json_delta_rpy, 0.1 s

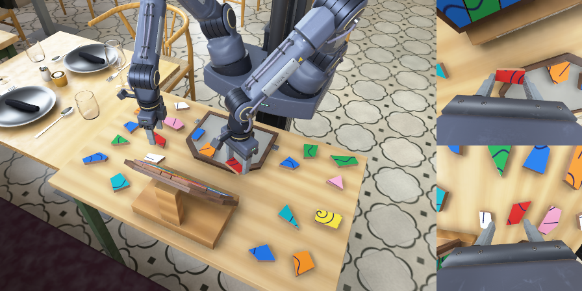R 503 -185 60, -1 -1 -100, -94 -34 1, 63. L 482 110 61, 0 0 -100, -36 -93 0, 61. Base. Camera 1048 374 789, -60 -35 -72, -50 87 -1

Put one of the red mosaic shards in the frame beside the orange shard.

{"right": {"position": {"x": 21.3, "y": -18.8, "z": -0.2}, "rotation": {"roll": 0.4, "pitch": -0.3, "yaw": 3.4}}, "left": {"position": {"x": -5.7, "y": -10.7, "z": -0.3}, "rotation": {"roll": 0.2, "pitch": 0.1, "yaw": -8.3}, "grip": 0.46}}
